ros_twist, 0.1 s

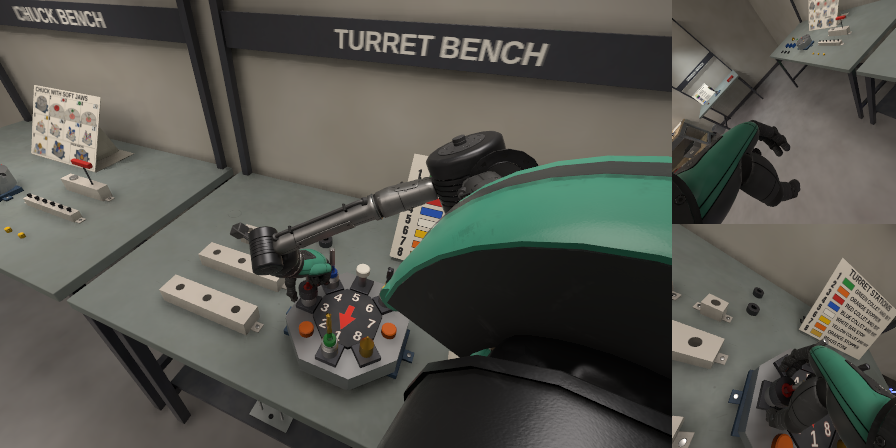R 412 -407 117, 4 1 -100, -2 -100 -1, 57, tips 15 11 124, 24 83 125, 7 82 125, -10 41 63, -22 40 56. L 455 406 448, -1 0 -100, -100 -1 1, 43, tips 15 -17 125, 24 -76 125, 6 -76 125, -10 -41 66, -22 -39 59. Base. Head -51 38. Camera 56 -67 679, 49 -61 -62, -78 -63 0

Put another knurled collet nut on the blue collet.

right_twist: {linear: {x: 0.000, y: 0.000, z: 0.086}, angular: {x: 0.00, y: 0.00, z: -0.09}}
right_gripper: {position: 0.056}
right_thumb: {thumb_x: 0.000, thumb_y: 0.000, thumb_z: 0.000}
right_index: {index_x: 0.000, index_y: 0.000, index_z: 0.000}
right_middle: {middle_x: 0.000, middle_y: 0.000, middle_z: 0.000}
right_ring: {ring_x: 0.000, ring_y: 0.000, ring_z: 0.000}
right_little: {little_x: 0.000, little_y: 0.000, little_z: 0.000}
left_twist: {linear: {x: 0.000, y: 0.000, z: 0.000}, angular: {x: 0.00, y: 0.00, z: 0.00}}
left_gripper: {position: 0.043}
left_thumb: {thumb_x: 0.000, thumb_y: 0.000, thumb_z: 0.000}
left_index: {index_x: 0.000, index_y: 0.000, index_z: 0.000}
left_middle: {middle_x: 0.000, middle_y: 0.000, middle_z: 0.000}
left_ring: {ring_x: 0.000, ring_y: 0.000, ring_z: 0.000}
left_little: {little_x: 0.000, little_y: 0.000, little_z: 0.000}
cmd_vel: {linear: {x: 0.000, y: 0.000}, angular: {z: 0.00}}
head: {pan: 0.00, tilt: 0.00}
